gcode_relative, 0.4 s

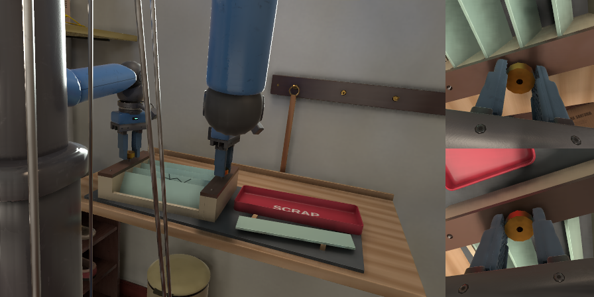R 446 -149 104, 0 0 -100, -98 20 0, 31. L 466 131 103, 0 0 -100, -85 53 0, 31. Base. Camera -401 -285 390, 95 16 -26, 19 -98 9

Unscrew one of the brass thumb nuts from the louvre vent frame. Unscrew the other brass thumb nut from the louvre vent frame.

T1 G91 G1 X4.2 Y-0.3 Z10.3 A0.0 B-0.1 C-26.8 S0.2
T2 G91 G1 X4.5 Y-0.5 Z9.5 A0.0 B0.0 C-20.1 S0.0
